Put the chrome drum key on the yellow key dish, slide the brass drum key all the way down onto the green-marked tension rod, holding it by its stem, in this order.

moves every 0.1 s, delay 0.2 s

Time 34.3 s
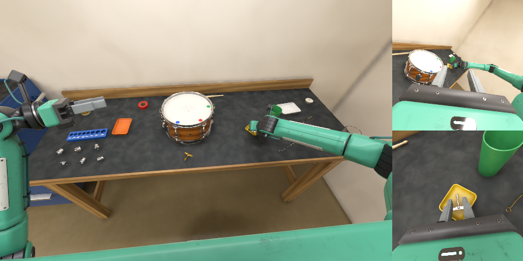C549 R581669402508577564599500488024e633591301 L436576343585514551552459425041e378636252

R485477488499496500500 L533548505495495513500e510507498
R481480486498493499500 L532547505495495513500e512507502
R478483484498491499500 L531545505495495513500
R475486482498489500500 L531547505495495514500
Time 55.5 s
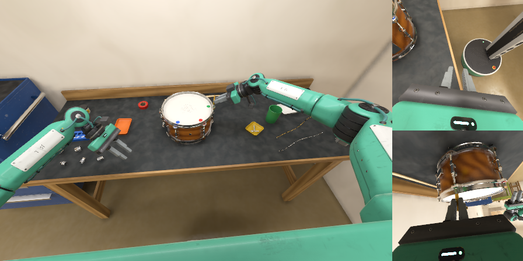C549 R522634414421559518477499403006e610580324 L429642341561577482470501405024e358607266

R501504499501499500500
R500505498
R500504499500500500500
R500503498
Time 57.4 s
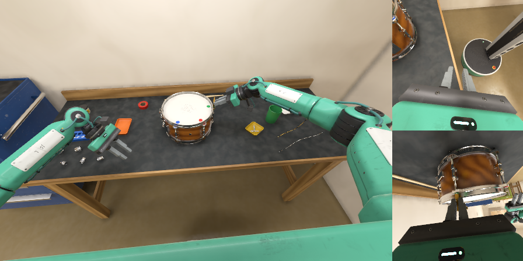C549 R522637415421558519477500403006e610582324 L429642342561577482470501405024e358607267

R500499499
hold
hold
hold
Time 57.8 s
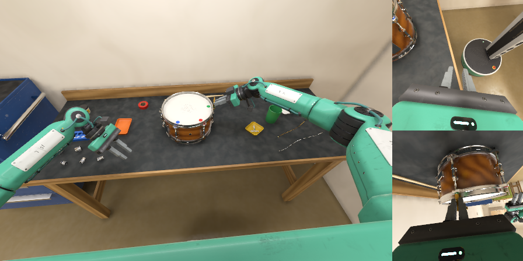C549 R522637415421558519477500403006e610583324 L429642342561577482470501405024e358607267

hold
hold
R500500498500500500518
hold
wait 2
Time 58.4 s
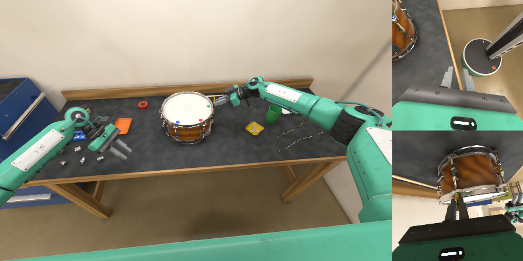C549 R522637414421558519477500403007e610582324 L429642341561577482470501405024e358607266

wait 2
R502497499
R505495498
R511490496
R518483494
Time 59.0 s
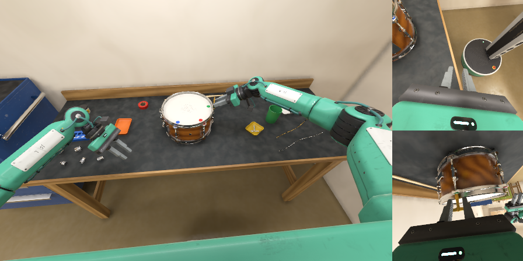C549 R523637414421558518477500403024e610582324 L429642341561577482470501405024e358607266

R525475493
R530469492
R531466492
R530465492
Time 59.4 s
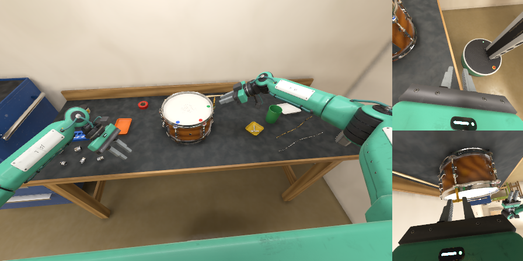C549 R529631412421558519477500403024e616579321 L429642341561577482470501405024e358607266

R524468493
R517477494
R509486496
R504494498
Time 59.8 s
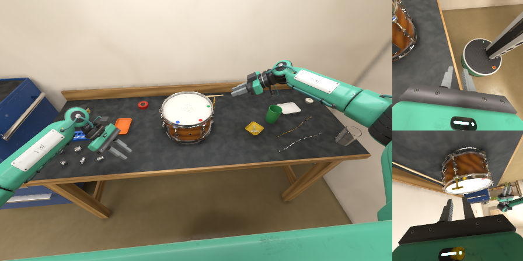C549 R542616410421558519477500403024e625572316 L429642342561577482470501404024e358607267

hold
hold
hold
hold
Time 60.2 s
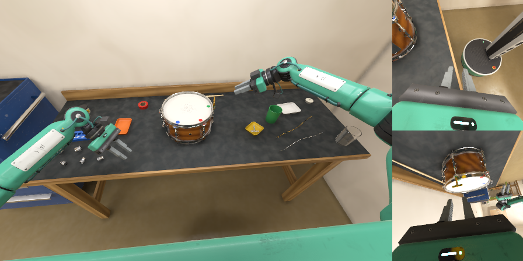C549 R544614409421558518477500403024e627571314 L429642342561577482470501405024e358607267

hold
R500499499
hold
hold
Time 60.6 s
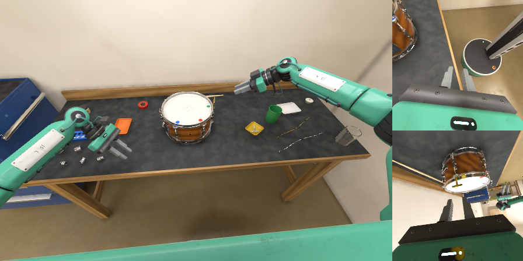C549 R544614409421558518477500403024e627571314 L429642342561577482470501405024e358607267

hold
hold
hold
hold
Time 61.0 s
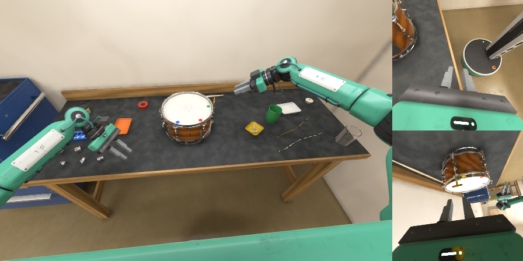C549 R544614409421558518477500403024e627571314 L429642342561577482470501405024e358607267

done
